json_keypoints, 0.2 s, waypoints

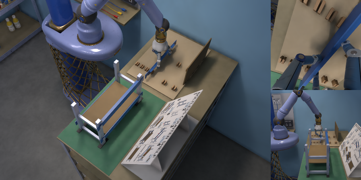R 447 152 42, 1 0 -100, 100 1 1, 86, tips 0 11 134, 62 37 148, -60 35 145. Base. Camera 938 -775 1259, -32 45 -83, 81 59 1
{"arm": {"points": [445.8, 151.8, 162.4, 393.7, 151.8, 42.0, 499.8, 152.9, 42.9], "thumb": [0.0, 11.0, 133.5], "index": [62.3, 36.7, 147.5], "middle": [-60.1, 35.5, 145.4]}, "base": [0.0, 0.0, 0.000]}

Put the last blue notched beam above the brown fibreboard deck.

{"arm": {"points": [443.3, 138.7, 194.8, 390.5, 138.5, 74.3, 498.1, 139.4, 75.2], "thumb": [0.0, 18.2, 126.8], "index": [60.6, 32.2, 148.6], "middle": [-59.7, 30.5, 145.9]}, "base": [0.1, 0.0, 0.000]}
